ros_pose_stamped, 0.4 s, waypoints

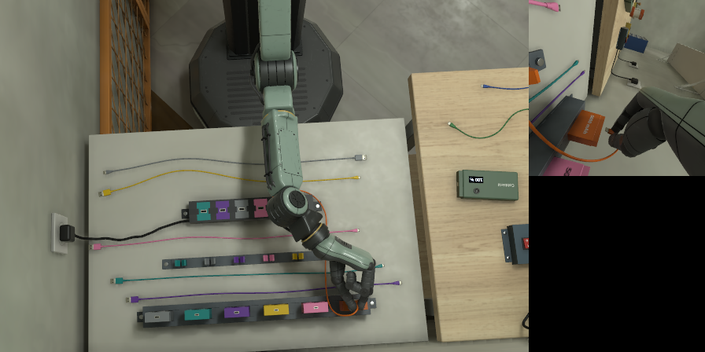R 830 139 976, 94 6 -33, -1 99 15, 0, tips 19 48 148, 22 66 150, 8 54 76, -14 51 67. Base. Camera 797 -62 2269, -20 2 -98, 6 100 0
pose: {position: {x: 0.8298, y: 0.1390, z: 0.9763}, orientation: {x: 0.042, y: 0.815, z: 0.066, w: 0.574}}
gripper: {position: 0.0000}
thumb: {thumb_x: 0.0188, thumb_y: 0.0481, thumb_z: 0.1478}
index: {index_x: 0.0222, index_y: 0.0656, index_z: 0.1499}
middle: {middle_x: 0.0082, middle_y: 0.0541, middle_z: 0.0757}
ring: {ring_x: -0.0141, ring_y: 0.0512, ring_z: 0.0674}
base: {forward: 0.0000, left: 0.0000, turn_left: 0.000}

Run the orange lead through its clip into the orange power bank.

pose: {position: {x: 0.8482, y: 0.1410, z: 0.9773}, orientation: {x: -0.012, y: 0.857, z: 0.087, w: 0.508}}
thumb: {thumb_x: 0.0210, thumb_y: 0.0622, thumb_z: 0.1429}
index: {index_x: 0.0247, index_y: 0.0506, index_z: 0.1441}
ring: {ring_x: -0.0141, ring_y: 0.0513, ring_z: 0.0673}
base: {forward: -0.0001, left: 0.0000, turn_left: 0.000}
